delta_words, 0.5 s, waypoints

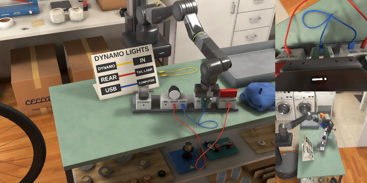R 317 985 1246, -1 100 8, -100 -1 -2, 12. Base. Camera 1041, -1 59 81, 100 1 0

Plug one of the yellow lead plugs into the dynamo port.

R up 10 near 2 tipaway 0 open 15 B500500500
